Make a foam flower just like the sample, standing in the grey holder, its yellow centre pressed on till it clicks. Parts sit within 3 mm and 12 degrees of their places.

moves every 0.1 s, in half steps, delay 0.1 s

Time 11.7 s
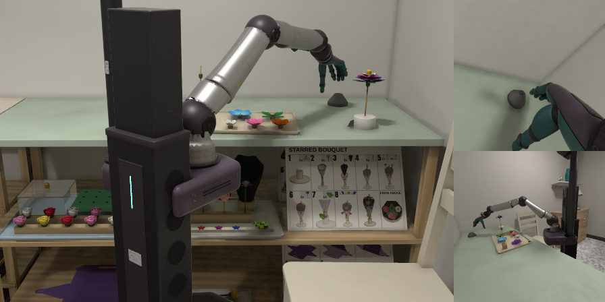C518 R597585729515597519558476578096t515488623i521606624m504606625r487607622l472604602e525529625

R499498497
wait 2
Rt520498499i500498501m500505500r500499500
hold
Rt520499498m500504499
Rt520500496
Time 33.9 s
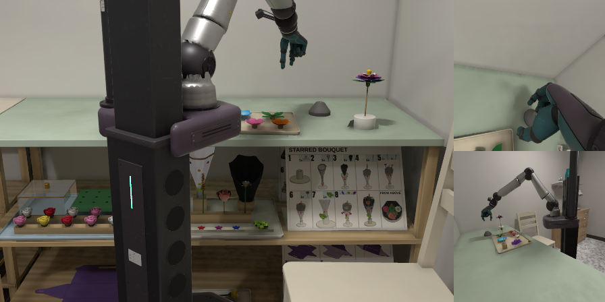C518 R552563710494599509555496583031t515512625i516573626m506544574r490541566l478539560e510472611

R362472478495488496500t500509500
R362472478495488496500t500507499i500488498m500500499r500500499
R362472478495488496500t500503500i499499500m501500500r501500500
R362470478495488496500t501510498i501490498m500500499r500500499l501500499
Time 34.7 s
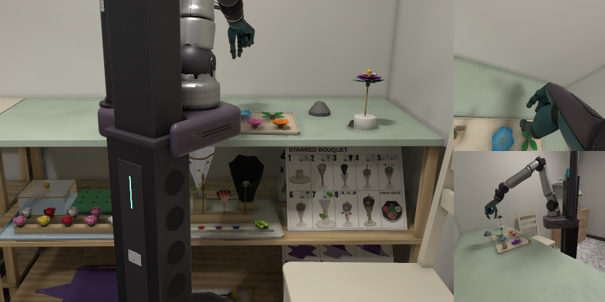C518 R509555704498600503545498589016t516525624i516568625m506544574r490540566l479539559e484461600

R372484480497492497500
R386494482497494497500
R404502484498496499500
R432508489
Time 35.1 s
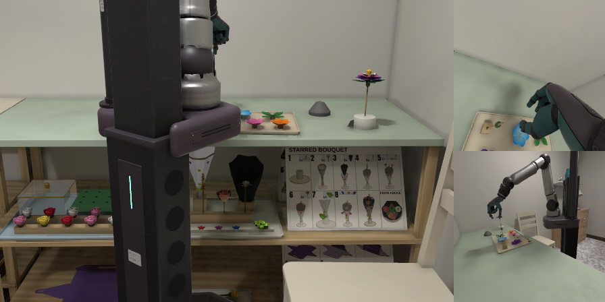C518 R486552701500600501540499592018t515523625i515569626m506544575r490540566l479539560e477460596

R457512490
R479510493
R491506495
hold
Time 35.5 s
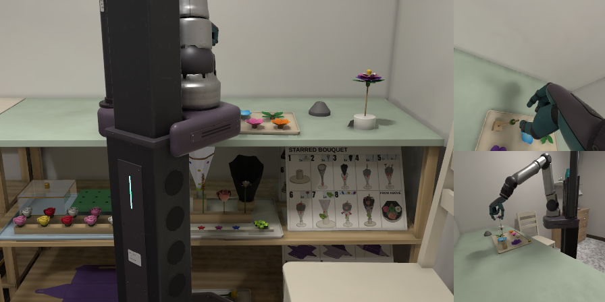C518 R478554700500600500540500592018t515523625i515569626m506544575r490540566l479539560e475460595

hold
R497510491
R496522486
R495538484
R498546487
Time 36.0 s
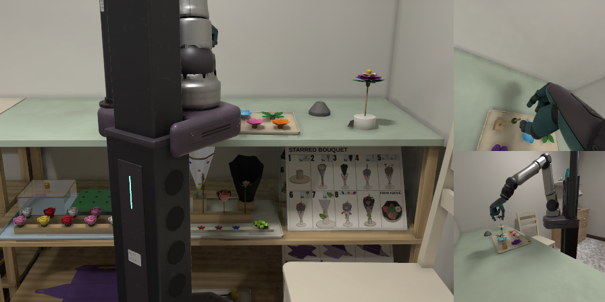C518 R478555699500600500540500592018t515523625i515569626m506544575r490540566l479539560e475460596

R499552491
R500554494
R499550496500498500500
R501542498
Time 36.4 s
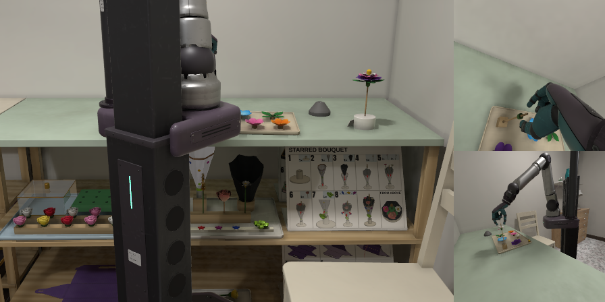C518 R477564698500600500540500592018t515523625i515569626m506544575r490540566l479539560e473461599

R501532498
R501520498
R501512496
hold
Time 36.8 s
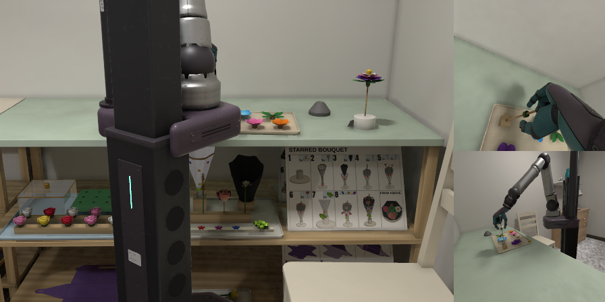C518 R478570698500600500539500592018t515523625i515569626m506544575r490540566l479539560e471462603

hold
R501498498
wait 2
Rt500507500i500495500
hold
Ri500495500
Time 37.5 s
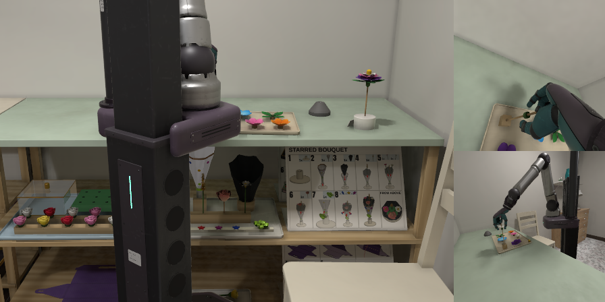C518 R478571698500600500539500592017t515524625i515569626m506544575r490540566l479539560e471462603

Rt500505500i500494500
Rt500505500i500495500
Rt500505500i500494500
Rt500505500i501494500
